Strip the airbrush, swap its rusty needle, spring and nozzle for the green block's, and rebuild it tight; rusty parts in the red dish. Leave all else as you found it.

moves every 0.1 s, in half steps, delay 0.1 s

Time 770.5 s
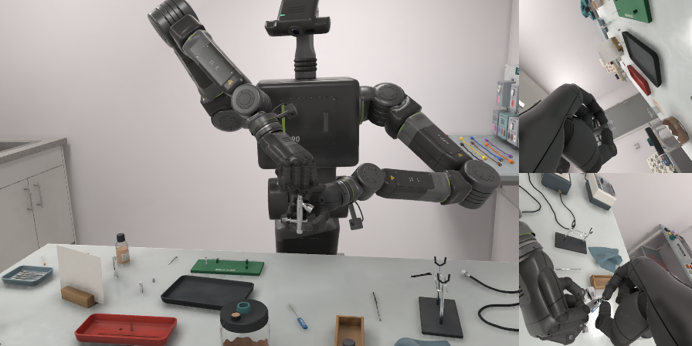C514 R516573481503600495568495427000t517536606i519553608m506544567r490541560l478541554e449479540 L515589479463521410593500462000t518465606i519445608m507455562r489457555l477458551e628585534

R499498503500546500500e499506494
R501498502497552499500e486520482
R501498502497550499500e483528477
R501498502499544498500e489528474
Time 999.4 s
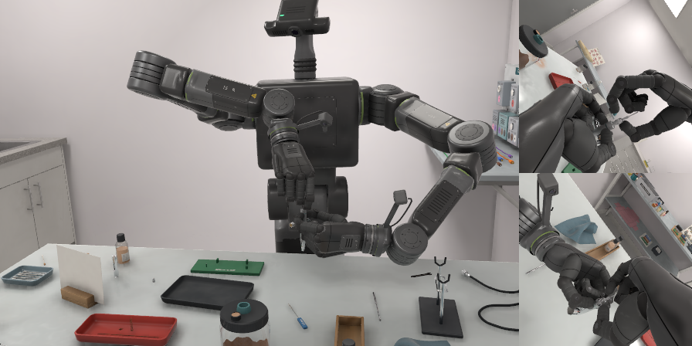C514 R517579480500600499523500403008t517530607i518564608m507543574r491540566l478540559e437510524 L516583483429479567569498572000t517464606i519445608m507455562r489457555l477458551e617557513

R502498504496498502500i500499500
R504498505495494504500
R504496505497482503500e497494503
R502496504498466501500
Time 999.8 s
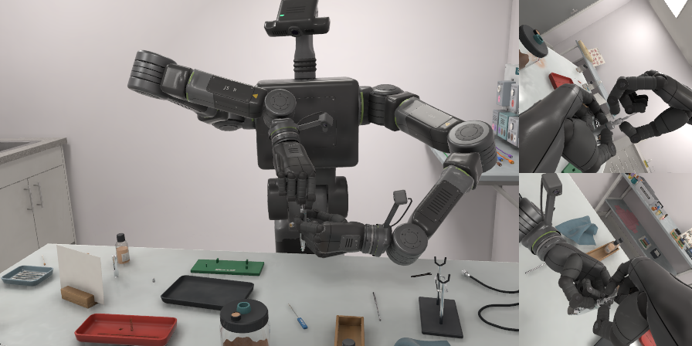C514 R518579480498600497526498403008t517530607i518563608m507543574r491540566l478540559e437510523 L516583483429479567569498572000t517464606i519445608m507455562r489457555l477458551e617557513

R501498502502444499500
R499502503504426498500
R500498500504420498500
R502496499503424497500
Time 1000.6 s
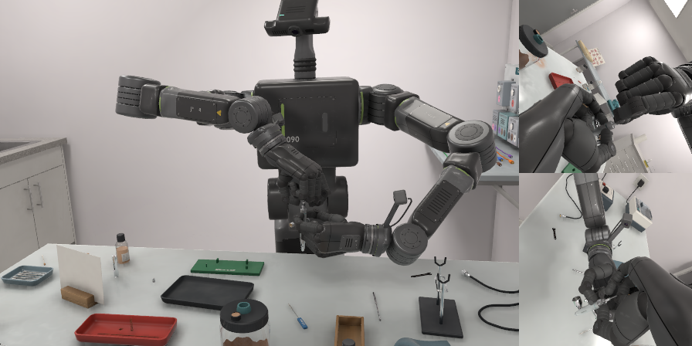C514 R519579480501600500593499463008t517530607i518563608m507543574r491540566l478540559e427522525 L516583483429479567569498572000t517464606i519445608m507455562r489457555l477458551e617557513

R502498504500484500500
R502498504
hold
hold
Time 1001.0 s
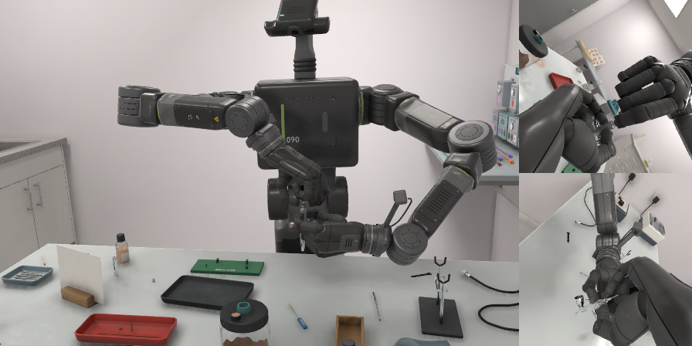C514 R519579480502600501597499474008t517530607i518563608m507543574r491540566l478540559e428527524 L516583483429479567569498572000t517464606i519445608m507455562r489457555l477458551e617557513

hold
R499498503498502496500t500505500i500495500
R499496503496502495500
R499496503496506495500i501495500
R499498503497510499500i501495500
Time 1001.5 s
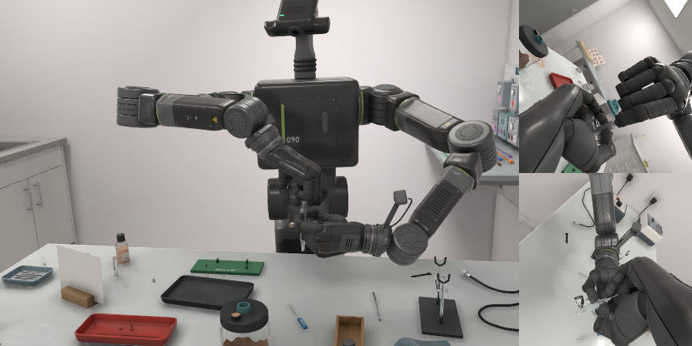C514 R519579480503600500596497473003t517534607i518560608m507543574r491540566l478540559e427527525 L516583483429479567569498572000t517464606i519445608m507455562r489457555l477458551e617557513

R499498503500522500500t501501500i501495500
R501498502500532500500t500502500i500495500e499470507 Lt503481489
R499498503498544501500t500499500i500499500
R499498503498550501500t500501498i500497498
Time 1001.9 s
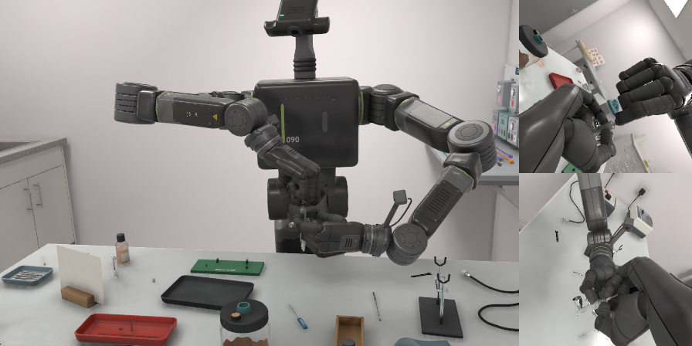C514 R518579480504600499591496460000t517536607i519555609m507543574r491540566l478540559e426524526 L516583483429479567569498572000t517464606i519445608m507455562r489457555l477458551e617557513

R500498504498552501500t501505496i501494495m500500497r500500497l501500498
R499498503500554500500t502508496i502492495
R499498503500556500500m500500497l501500497
R499498503500556500500t501508497i501492496m500500497r500500497
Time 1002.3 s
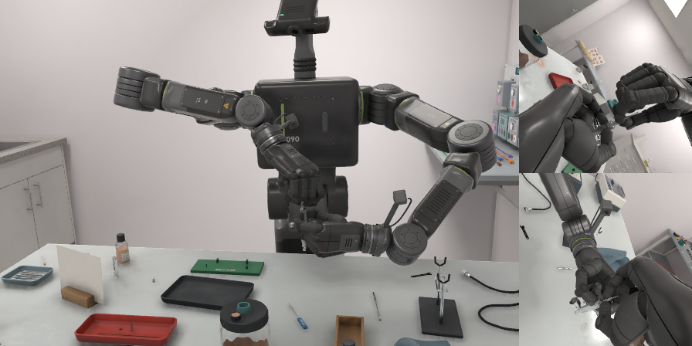C514 R518579480502600496567496426000t517536605i520554607m507543571r491540563l479540557e428516527 L516583483429479567569498572000t518464606i519445608m507455562r489457555l477458551e617557513

R499498503498554501500m500500497l500500498e529482487
R499498503498552501500m500500497r499500497l500500498
R500498504498546501500m500500497r499500497l500500498
R500498504500536500500
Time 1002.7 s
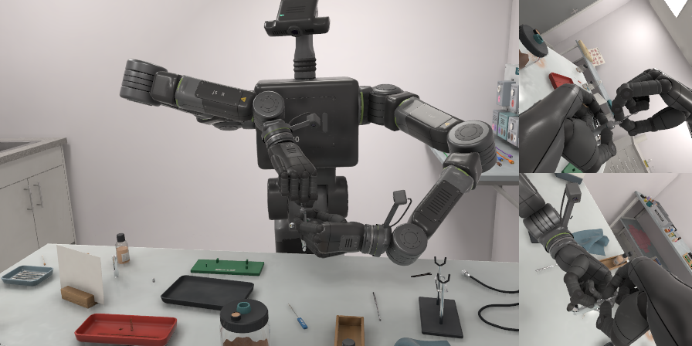C514 R517579480500600495539495408000t516536606i519554608m507543568r490540561l479540555e432514525 L516583483429479567569498572000t518464606i519445608m507455562r489457555l477458551e617557513

R499498503500520500500t503507496m500500497r500501497l500501498
R499498503500508500500
Rt503505498i501495497m500501498l500501498
Rt503503499i501497499r500501499
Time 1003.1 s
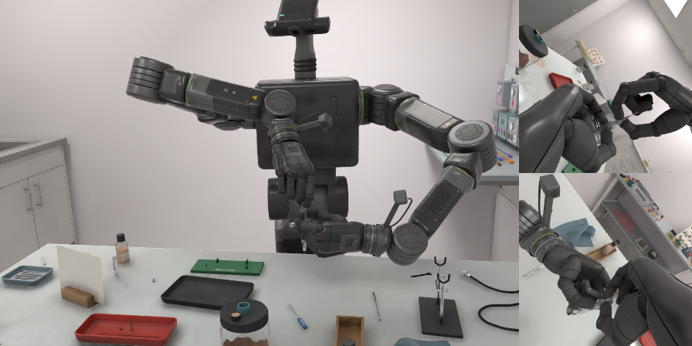C514 R517579480500600495523495403000t516536606i519553608m507543565r490541557l478541553e436513523 L516583483429479567569498572000t518464606i519445608m507455562r489457555l477458551e617557513

Rt502503499r500502500l500501499
hold
Rt501502499i500497499
Rt500501500i500499500r500499500
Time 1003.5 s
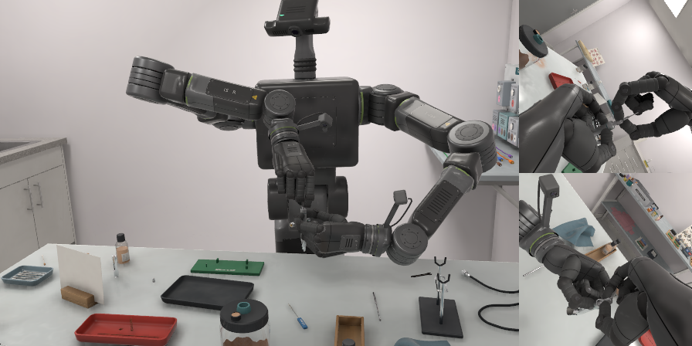C514 R517579481500600495523495403000t517536606i519554608m507544564r490542557l478542551e436513523 L516583483429479567569498572000t517464606i519445608m507455562r489457555l477458551e617557513

Rt500499500i500501500l500499500
Rt500498500
Ri500502499
Rt501497500i500502499
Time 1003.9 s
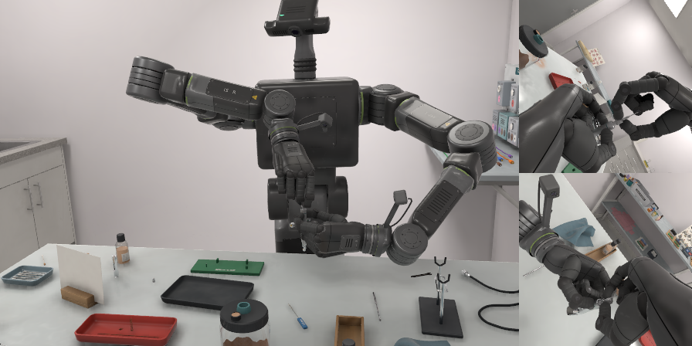C514 R517579481500600495523495403000t517535606i519555608m507544564r490541557l478541551e436513523 L516583483429479567569498572000t518464606i519445608m507455562r489457555l477458551e617557513

Rt500494501i499507499m500500502r500500501l501500501
Rt500495501i498509500m500499505r500499504l501498503
Rt500498500i498506500m500499507r500499503l501499505
Ri499502500m499499507r500499506
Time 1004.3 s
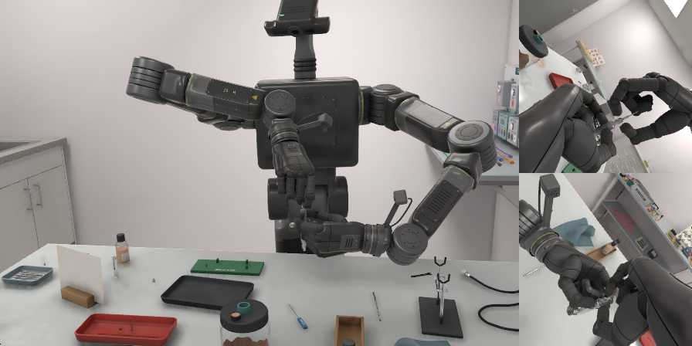C514 R517579481500600495523495403009t517529607i518563608m507544567r490541559l478540553e436513523 L516583483429479567569498572000t518464606i519445608m507455562r489457555l477458551e617557513

Rm499500505l500500502
Rm500500503r500500504l500500502
hold
Rr500500502l500500502
Rm500501501
